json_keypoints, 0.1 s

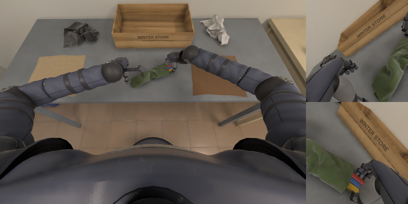R 597 -108 16, 1 0 -100, 92 40 1, 41, tips 15 22 124, 21 78 125, 4 78 125, -13 78 122, -27 74 109. L 509 140 81, 15 1 -99, -98 -10 -15, 84, tips 15 3 125, 21 -96 126, 4 -96 126, -13 -96 122, -28 -97 106. Base. Head 0 66. Camera 110 0 597, 41 0 -91, 0 -100 0
{"right": {"points": [596.0, -107.8, 136.3, 568.8, -119.5, 16.1, 624.5, -95.5, 16.5], "thumb": [15.4, 22.1, 123.9], "index": [21.1, 77.7, 125.4], "middle": [4.1, 77.9, 125.1], "ring": [-12.5, 77.9, 121.8], "little": [-27.4, 74.2, 109.4]}, "left": {"points": [490.8, 138.7, 199.2, 458.3, 135.2, 72.7, 560.2, 145.6, 88.6], "thumb": [14.7, 2.5, 124.5], "index": [21.3, -96.3, 125.7], "middle": [3.9, -95.9, 125.7], "ring": [-13.0, -96.4, 121.8], "little": [-28.1, -97.2, 106.1]}, "base": [0.0, 0.0, 0.000], "head": [0.001, 1.150]}

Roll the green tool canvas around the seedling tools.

{"right": {"points": [601.8, -120.3, 136.2, 581.2, -128.6, 16.0, 623.6, -111.6, 16.3], "thumb": [17.2, 43.0, 118.2], "index": [20.8, 64.7, 123.4], "middle": [3.9, 72.1, 123.8], "ring": [-12.7, 76.3, 121.2], "little": [-27.3, 74.8, 109.4]}, "left": {"points": [491.8, 124.4, 194.9, 457.8, 119.5, 68.5, 560.5, 133.8, 83.8], "thumb": [14.7, 3.3, 124.5], "index": [21.3, -95.9, 125.8], "middle": [3.9, -96.8, 125.7], "ring": [-13.0, -97.3, 121.8], "little": [-27.9, -97.2, 106.2]}, "base": [-0.1, 0.0, 0.000]}
